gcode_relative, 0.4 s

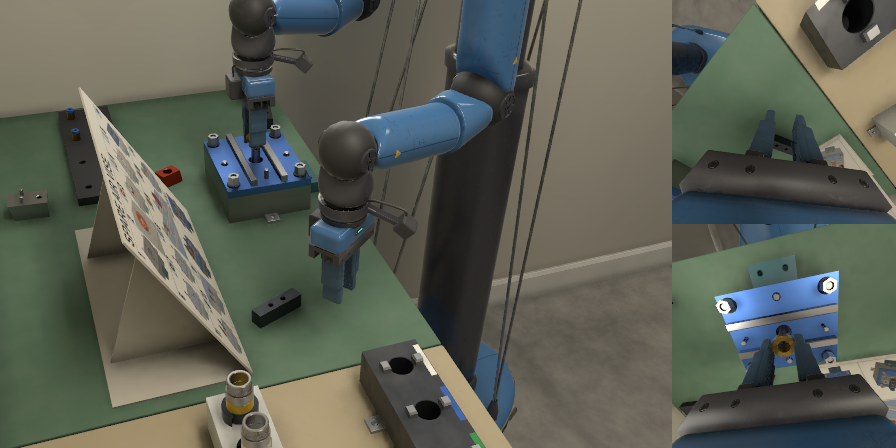R 314 -89 980, 0 0 -100, 13 99 0, 30. L 362 320 952, 0 0 -100, 86 50 0, 27. Base. Camera 829 1117 1711, -41 -71 -58, -88 47 4

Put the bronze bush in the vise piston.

T1 G91 G1 X0.2 Y0.1 Z-10.0 A0.0 B0.0 C0.0 S19.7
